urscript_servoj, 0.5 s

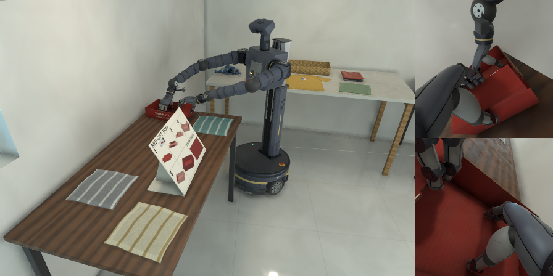R joints 80 25 -97 43 104 -39 -20, 750 -202 795, 2 1 -100, 86 52 3, 96, tips 16 -10 122, 21 103 125, 4 107 125, -12 107 122, -28 103 103. L joints 87 17 -111 74 73 -6 21, 659 -82 856, 26 -36 -90, -52 73 -45, 70, tips 15 -5 125, 21 -89 126, 4 -91 125, -12 -90 121, -28 -91 109. Torso joints 616. Base. Camera 1477 1629 1703, -43 -75 -50, -86 51 -1
servoj([1.3985, 0.4393, -1.6879, 0.7571, 1.8132, -0.6785, -0.3405]) # right
rq_move(0) # right
set_thumb([0.016, -0.010, 0.122]) # right
set_index([0.021, 0.103, 0.125]) # right
set_middle([0.004, 0.107, 0.125]) # right
set_ring([-0.012, 0.107, 0.122]) # right
set_little([-0.028, 0.103, 0.103]) # right
servoj([1.5260, 0.2972, -1.9300, 1.2891, 1.2719, -0.1017, 0.3743]) # left
rq_move(69) # left
set_thumb([0.015, -0.005, 0.125]) # left
set_index([0.021, -0.089, 0.126]) # left
set_middle([0.004, -0.091, 0.125]) # left
set_ring([-0.012, -0.090, 0.121]) # left
set_little([-0.028, -0.091, 0.109]) # left
set_torso([0.616])
set_base([0.000, 0.000, 0.0000])

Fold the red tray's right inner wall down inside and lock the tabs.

servoj([1.3874, 0.4359, -1.6854, 0.7516, 1.8158, -0.6697, -0.3475]) # right
set_thumb([0.018, -0.008, 0.123]) # right
set_index([0.021, 0.106, 0.124]) # right
set_middle([0.004, 0.106, 0.125]) # right
set_little([-0.028, 0.105, 0.103]) # right
servoj([1.5377, 0.2808, -1.9481, 1.2705, 1.3009, -0.0677, 0.3667]) # left
rq_move(66) # left
set_thumb([0.015, -0.004, 0.125]) # left
set_index([0.021, -0.090, 0.126]) # left
set_middle([0.004, -0.092, 0.125]) # left
set_ring([-0.012, -0.091, 0.121]) # left
set_base([0.000, 0.000, 0.0002])
